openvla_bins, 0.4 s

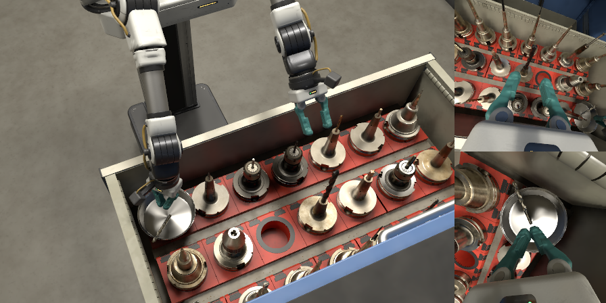R -155 126 1108, -10 68 72, -90 -37 22, 0. L 198 -58 992, 30 93 22, -91 35 -21, 32. Camera 1117, 0 -52 -86

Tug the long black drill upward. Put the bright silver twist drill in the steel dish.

123 164 145 114 115 117 85 128 128 128 128 128 128 113
